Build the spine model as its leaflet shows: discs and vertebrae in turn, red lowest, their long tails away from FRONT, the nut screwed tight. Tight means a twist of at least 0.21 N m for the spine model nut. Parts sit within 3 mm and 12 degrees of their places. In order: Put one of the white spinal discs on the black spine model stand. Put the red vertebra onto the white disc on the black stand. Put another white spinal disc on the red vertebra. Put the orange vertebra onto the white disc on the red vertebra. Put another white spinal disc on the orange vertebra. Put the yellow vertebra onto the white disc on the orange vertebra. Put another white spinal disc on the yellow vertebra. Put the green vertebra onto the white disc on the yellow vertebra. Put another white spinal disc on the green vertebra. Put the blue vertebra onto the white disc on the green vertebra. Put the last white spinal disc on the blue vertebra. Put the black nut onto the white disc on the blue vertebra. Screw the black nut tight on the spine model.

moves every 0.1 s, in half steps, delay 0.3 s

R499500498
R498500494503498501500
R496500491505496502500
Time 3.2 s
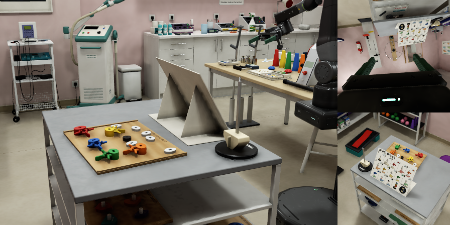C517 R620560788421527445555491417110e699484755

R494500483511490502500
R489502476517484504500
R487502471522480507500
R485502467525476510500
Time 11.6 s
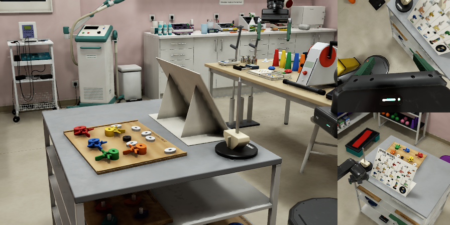C517 R613545670490591460403500524110e712483699

B492557460
B492559459
B492561458
B491563457
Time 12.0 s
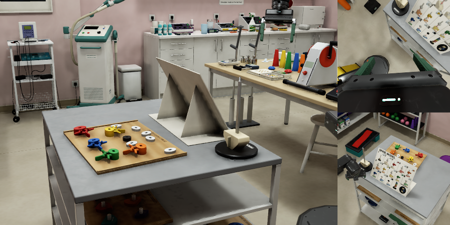C517 R613545660486591462406500535110e715483678

B491565456
B491567454
B491568453
B491569453
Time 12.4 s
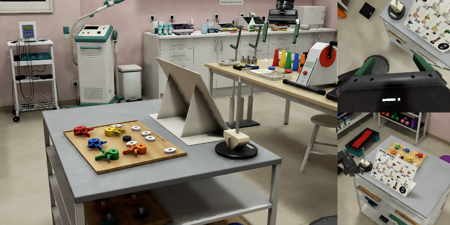C517 R613545649481591464412500547110e716483653

B491571452
B491572451
B491572450
B491573450
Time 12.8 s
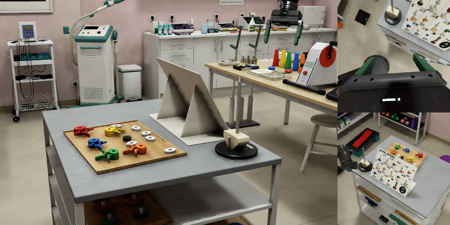C517 R610544637476591467419500559110e713483625

B490574450
B490574449
B491574449
B491574449
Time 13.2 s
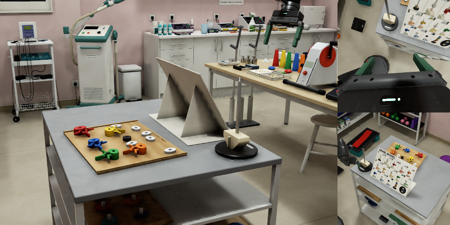C517 R606544625471591471430500571110e705483597

B490574449
B490574449
B491574450
B491573450
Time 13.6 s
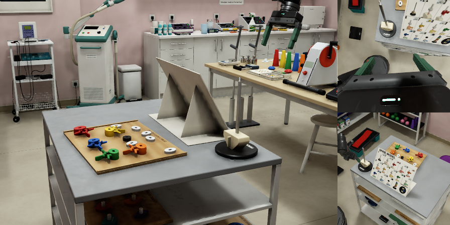C517 R599545613467591476442500581110e693483570

B491572450
B490572451
B490571452
B491569453
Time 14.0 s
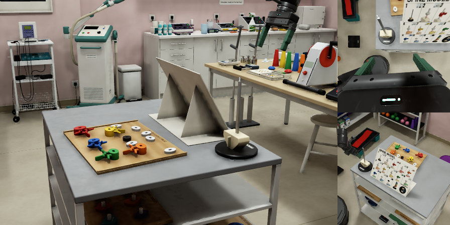C517 R591545602464591482455500589110e677483546

B492568454
B492566454
B491565455
B491563457
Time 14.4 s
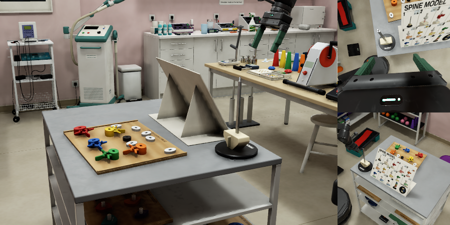C517 R582544593461591487469500595110e658483525

B492561458
B492559460
B492557461
B492554462
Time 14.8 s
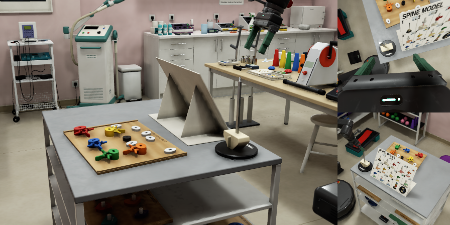C517 R572544587460591493482500598110e639483509

B492552464
B493550466
B494547468
B494544470
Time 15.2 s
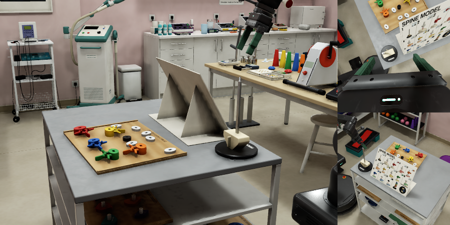C517 R563545582459591497494500600110e620483497

B494541472
B494538473
B494536475
B495533478
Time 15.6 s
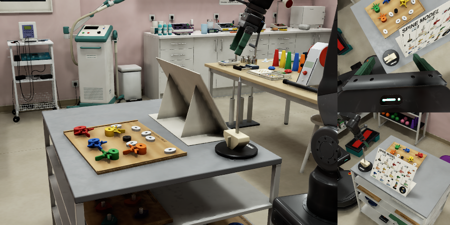C517 R555545579459591501504500600110e604483489

B495529480
B496526482
B496523484
B497520487
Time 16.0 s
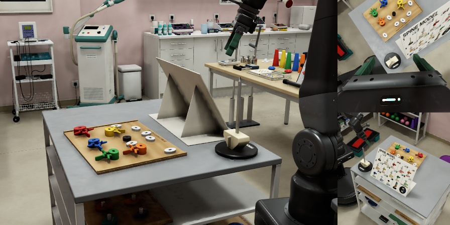C517 R549545577459591505511500599110e592483484

B497516489
B498513491
B499509493
B499506496
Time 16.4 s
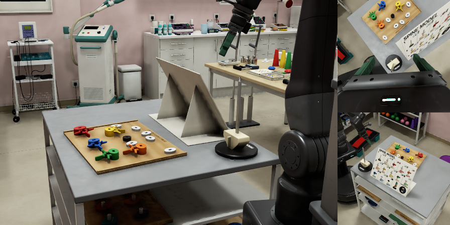C517 R545545576460591506516500599110e584483481

hold
hold
hold
hold
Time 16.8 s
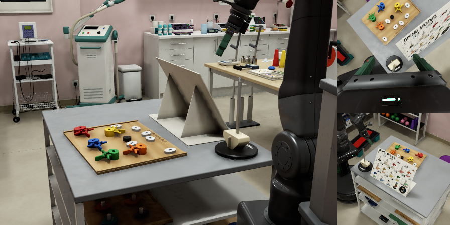C517 R544545576460591507518500598110e582483480

hold
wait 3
R489506493501504502460
R475514486501510502460
R455524472501520504460
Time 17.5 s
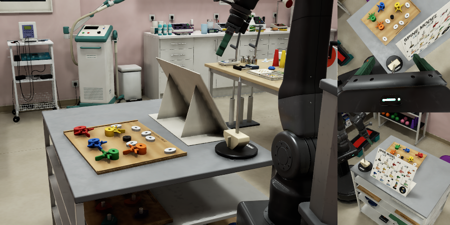C517 R544545576460591507518500598110e582483480

R437534464502528506460
R424542458503534507472
R422546457503536507500
R428550461503536507500
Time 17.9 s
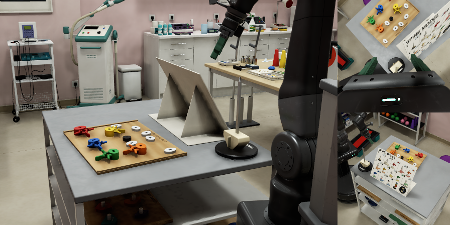C517 R536549572459590512529500596074e584483474

R435552469505538507500
R447552479505538507500
R459552488505536507500
R469550497505536507500
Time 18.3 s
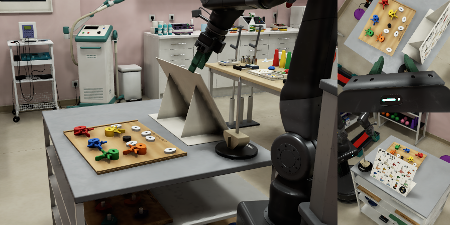C517 R520560564460588526554500584057e586483470

R475548501506534504500
R480548503506530504500
R482546504507528506500
R485546506507526506500
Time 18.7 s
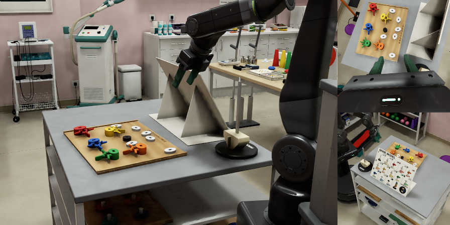C517 R511571561466585540575500566057e583483474

R487548505504524505500
R487548505504522505500
R489550506506520504500
R493552505505516502500
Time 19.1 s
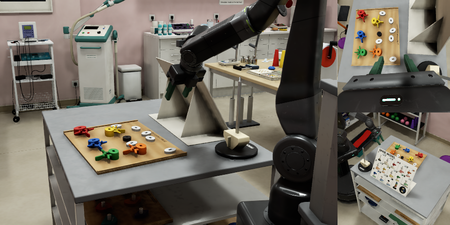C517 R507582563473582550587500549057e575484479

R493554505505514502500
R493556505505514502500
R493558505503512503500
R495560504503512503500
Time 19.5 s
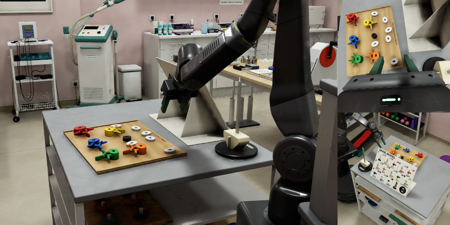C517 R504593564479580557593499536057e565486486

R497562503503510503500
R497556503503506501500
R499546503503504501500
R500528500
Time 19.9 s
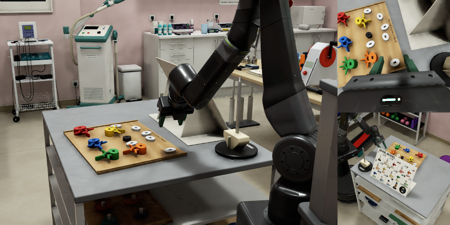C517 R503607565483578561596500527057e554490496

R502514499
R502504499
hold
hold
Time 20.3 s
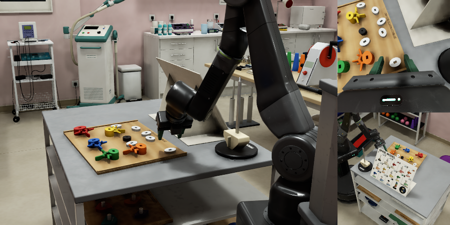C517 R502616565485576563597500524057e549493502

hold
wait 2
R504496499
hold
hold
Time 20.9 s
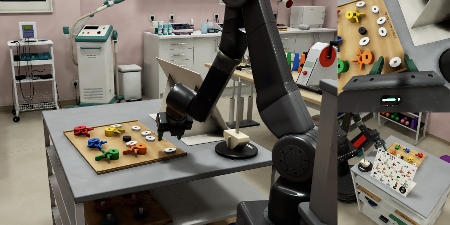C517 R502616565484577562597500524057e549493502

hold
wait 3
R503512501500496500500
R503526503500494500500
R503540503500494500500
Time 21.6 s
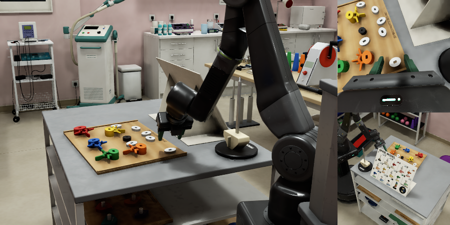C517 R502616565484576563597500524057e549493502

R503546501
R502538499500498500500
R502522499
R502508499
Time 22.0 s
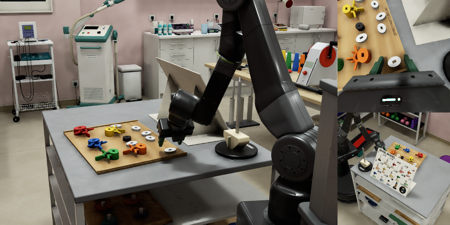C517 R503624566482576562596500528057e546497509

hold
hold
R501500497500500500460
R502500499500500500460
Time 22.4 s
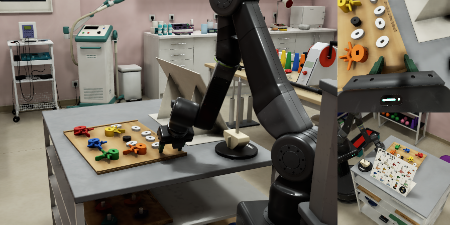C517 R502627566482576562596500528057e544499512

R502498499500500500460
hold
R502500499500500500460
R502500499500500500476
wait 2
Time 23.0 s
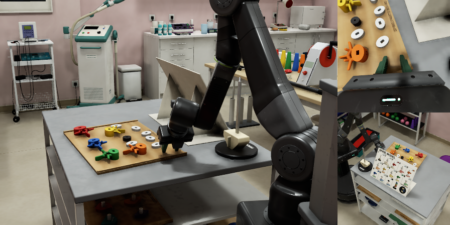C517 R502627566482576562596500528013e544499512

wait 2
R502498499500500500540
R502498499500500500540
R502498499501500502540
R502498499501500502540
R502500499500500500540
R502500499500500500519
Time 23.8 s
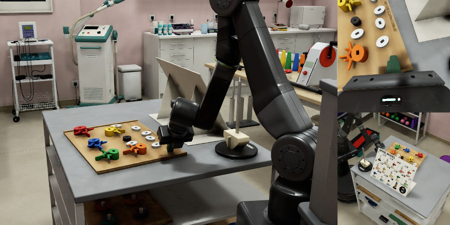C517 R502627566482576562596500528005e544499512

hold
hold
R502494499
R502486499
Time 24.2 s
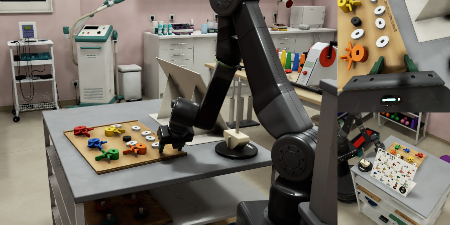C517 R502627566482576562596500528057e545499512

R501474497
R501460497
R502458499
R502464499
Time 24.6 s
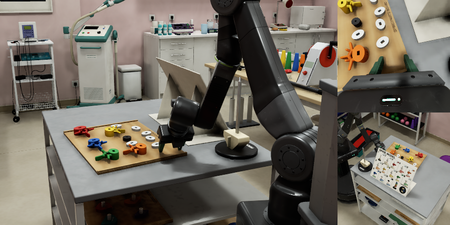C517 R502625566482576562596500528057e546497510

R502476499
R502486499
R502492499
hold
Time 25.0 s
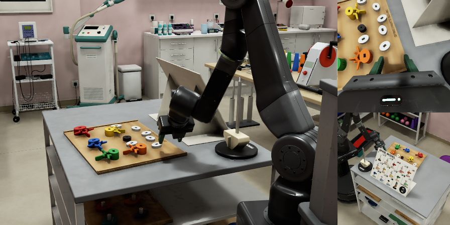C517 R502617566482576562596500528057e550494504

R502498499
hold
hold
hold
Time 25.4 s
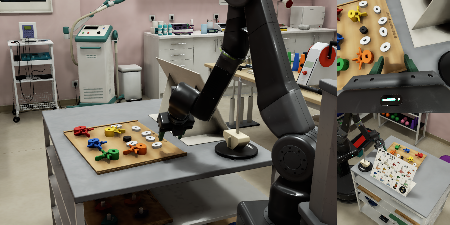C517 R503616566482576562596500528057e551493503

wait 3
R499488509500500500497
R495476521500502500500
R485464535500504500507
R472458545
R457480544500504500500
R450508538
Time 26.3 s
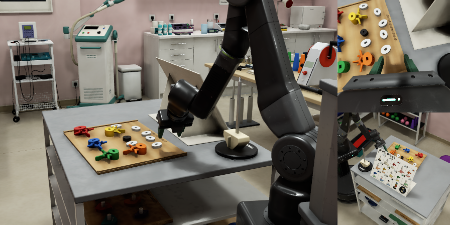C517 R501613569483577562596500527054e551492501

R464528524
R482534509500502500500
R496526501
R500514500
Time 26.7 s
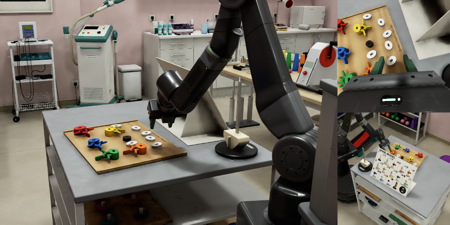C517 R492611578484577562597500525054e544496505

hold
hold
hold
hold
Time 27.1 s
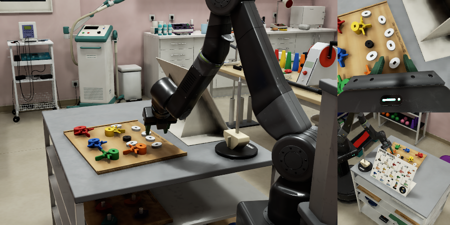C517 R490616579485577562597500524054e541499508

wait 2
R491498499
R476496498500498500500
R451490499500494500500
R436478500500494500500
R439458497500494500500
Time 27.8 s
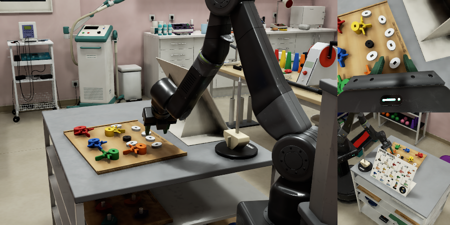C517 R489616579484577562597500525054e540499507

R457440493500494500500
R495436493
R530448495503502501500
R552478497503504501500
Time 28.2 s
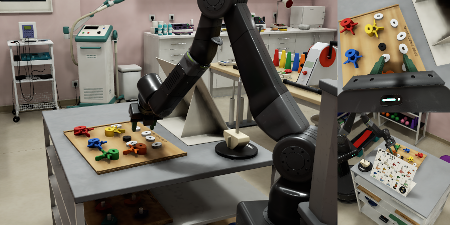C517 R476609579482577561596500529054e537499502

R560510501502506499500
R555542503500506500500
R544562503500506500500
R527558503
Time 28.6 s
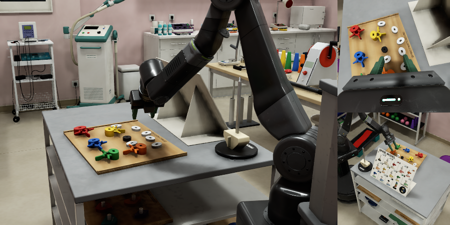C517 R483602578482576562596500528054e544495500

R513542500498502501500
R506524498
R504510499
R504502499
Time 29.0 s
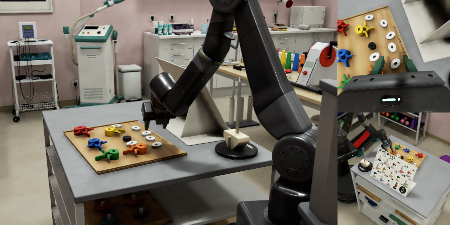C517 R490613579485576563597499525054e542498506

hold
hold
hold
hold
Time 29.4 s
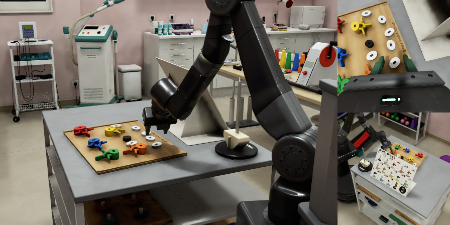C517 R491616579485577562597500524054e541498508

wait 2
R502510499
R502526499500502500500
R502540499
R502546499501502502500
R504538500
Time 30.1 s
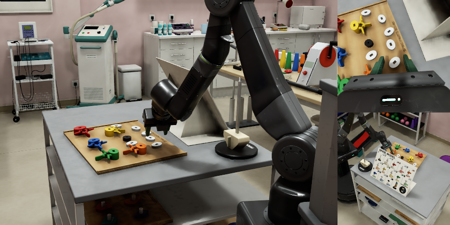C517 R490619579485577562597500524054e540500509

R504522499500500500500
R501508497
hold
R502498499
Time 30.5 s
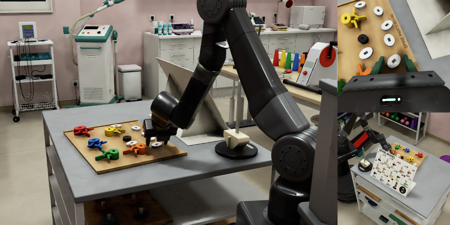C517 R491627579485577563597500523054e536504515

R504498499500500500460
R504498499500500500460
R502498499500500500460
R502498499500500500460
R502498499500500500490
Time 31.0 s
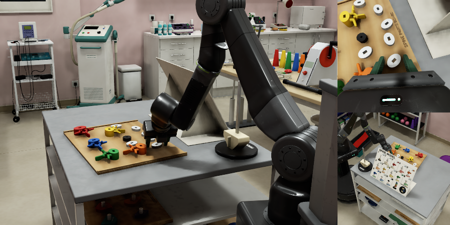C517 R490627579485577563597500523046e536504515

R502498499500500500486
hold
hold
hold
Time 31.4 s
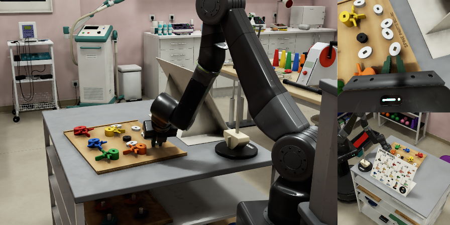C517 R490627579486577563597500523013e536504515

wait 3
R504498499501500502540
R504498499501500502540
R502498499500500500540
R502498499500500500540
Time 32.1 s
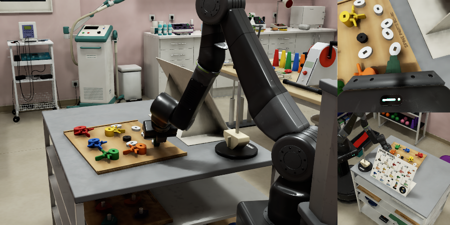C517 R490627579485577563597500523000e536504515

R502498499500500500522
hold
R501494497
R501486497
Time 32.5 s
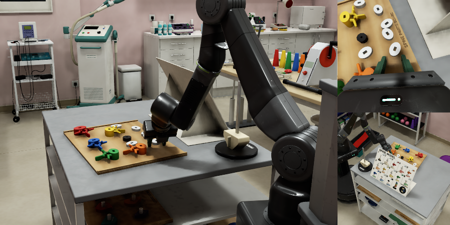C517 R491627579485577563597500523053e536504515

R502474499
R502460499
R501458497
R501464497
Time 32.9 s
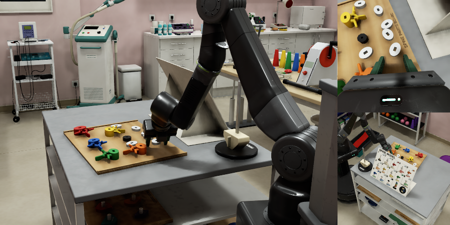C517 R490625579485577563597500523053e537503513

R502476499
R503484501
hold
R502496499
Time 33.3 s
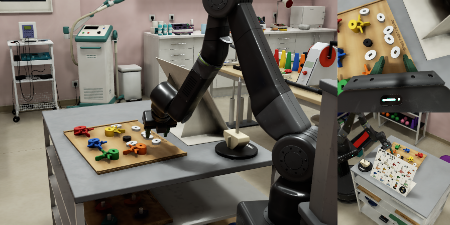C517 R490617579485577562597500523053e541499508

hold
hold
hold
hold
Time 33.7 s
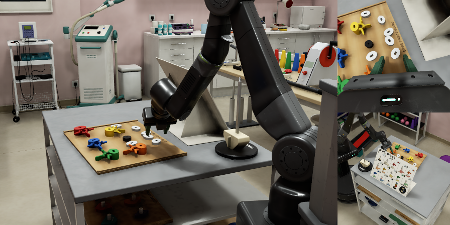C517 R490616579485577563597500523053e541499507

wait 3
R498490490500498500497
R493480481
R486462475500494500507
R480448475500490500500
R485442495501490502500
R493448522503490501500
